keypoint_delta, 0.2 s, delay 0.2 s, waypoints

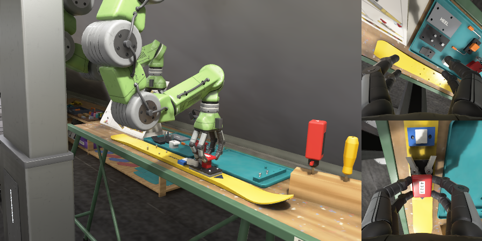R 99 323 1001, 0 100 0, 75 0 66, 35, tips 18 -25 146, 18 26 146, -18 26 146, -18 -25 146. L -106 239 1378, 0 100 0, 94 0 -33, 94, tips 18 55 147, 18 -55 147, -18 -55 147, -18 55 147. Base. Camera 1249, 1 20 98, 100 -4 0

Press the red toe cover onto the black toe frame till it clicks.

R500513500509499508487500489t500534483i500451471m500451471r500548471 L500500499503499499495499503t500500500i500499500m500499500r500500500 B500500500
